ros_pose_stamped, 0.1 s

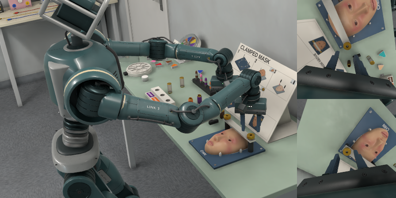R 607 -127 120, 1 -1 -100, -88 48 -2, 44. L 579 59 132, 4 -1 -100, -90 44 -4, 44. Base. Camera 64 -1430 1024, 11 87 -47, 98 -18 -11
right_pose: {position: {x: 0.6075, y: -0.1270, z: 0.1200}, orientation: {x: -0.509, y: 0.861, z: -0.008, w: 0.003}}
right_gripper: {position: 0.0442}
left_pose: {position: {x: 0.5791, y: 0.0594, z: 0.1323}, orientation: {x: -0.530, y: 0.848, z: -0.014, w: 0.017}}
left_gripper: {position: 0.0443}
base: {forward: 0.0000, left: 0.0000, turn_left: 0.000}

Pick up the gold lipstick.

right_pose: {position: {x: 0.6077, y: -0.1262, z: 0.1349}, orientation: {x: -0.509, y: 0.861, z: -0.008, w: 0.002}}
left_pose: {position: {x: 0.5884, y: 0.1048, z: 0.1492}, orientation: {x: -0.621, y: 0.781, z: -0.053, w: 0.040}}
base: {forward: -0.0001, left: 0.0001, turn_left: 0.000}
